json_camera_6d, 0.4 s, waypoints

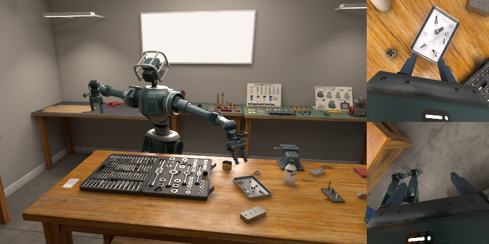R -679 -89 2076, 1 96 29, -80 -16 58, 110. L 325 221 1478, 27 95 -18, -85 15 -50, 54. Base. Camera 756, -1 -96 -29
{"right": {"position": [-0.679, -0.089, 2.076], "rotation": [-0.606, 0.236, -0.760, -0.796, -0.165, 0.583], "gripper": 0.110}, "left": {"position": [0.325, 0.221, 1.478], "rotation": [0.447, -0.284, -0.848, -0.854, 0.148, -0.499], "gripper": 0.054}, "base": [0.000, 0.000, 0.000]}

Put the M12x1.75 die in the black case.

{"right": {"position": [-0.679, -0.089, 2.076], "rotation": [-0.606, 0.236, -0.760, -0.796, -0.165, 0.583], "gripper": 0.110}, "left": {"position": [0.430, 0.217, 1.538], "rotation": [0.447, -0.285, -0.848, -0.853, 0.149, -0.500], "gripper": 0.054}, "base": [0.000, 0.000, 0.000]}
